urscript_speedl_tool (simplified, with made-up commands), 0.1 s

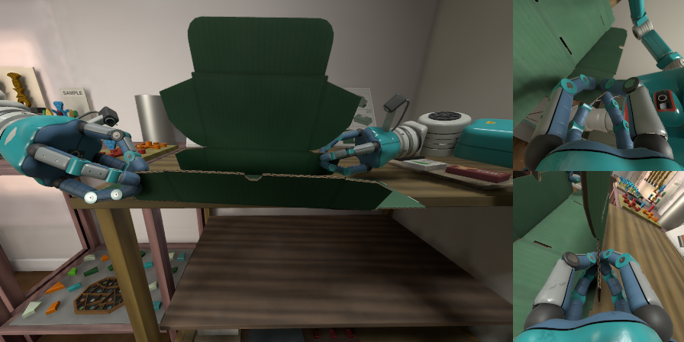R 136 76 333, -98 22 1, 8 33 94, 1, tips 0 -7 122, 7 0 123, 0 7 122, -7 0 123. L -152 71 200, 93 36 -5, 36 -88 32, 10, tips 0 13 122, 13 0 123, 0 -10 123, -11 0 123. Base. Head 0 17. Camera 125, 0 30 96, 100 0 0

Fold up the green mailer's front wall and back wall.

right: speedl(in_tool([0.000, 0.000, 0.000, 0.00, 0.00, 0.00]), a=5)
right: rq_move(255)
right: set_thumb([0.000, 0.000, 0.000])
right: set_index([0.000, 0.000, 0.000])
right: set_middle([0.000, 0.000, 0.000])
right: set_ring([0.000, 0.000, 0.000])
left: speedl(in_tool([0.000, 0.008, -0.064, 0.06, -0.02, 0.36]), a=5)
left: rq_move(198)
left: set_thumb([0.000, 0.013, 0.006])
left: set_index([0.011, 0.000, 0.004])
left: set_middle([0.000, 0.000, 0.000])
left: set_ring([-0.017, 0.000, 0.004])
set_base([0.000, 0.000, 0.00])
set_head([0.00, 0.00])
